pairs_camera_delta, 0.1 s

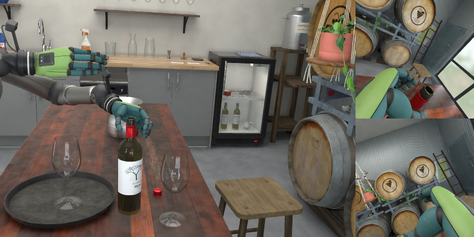R -250 -149 980, 56 12 82, 82 -19 -54, 96, tips 15 -12 123, 21 106 124, 4 106 125, -13 107 122, -28 104 102. L -137 30 1085, 11 62 -78, -99 -1 -15, 60, tips 15 -9 124, 21 -84 126, 4 -84 125, -13 -85 122, -28 -87 109. Camera 1425, 6 -96 -29

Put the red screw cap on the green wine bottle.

L: position x=+0 y=-2 z=+2 grip=+1 thumb thumb_x=+0 thumb_y=+0 thumb_z=+0 index index_x=+0 index_y=+0 index_z=+0 middle middle_x=+0 middle_y=+0 middle_z=+0 ring ring_x=+0 ring_y=+1 ring_z=+0 little little_x=+0 little_y=+0 little_z=+0
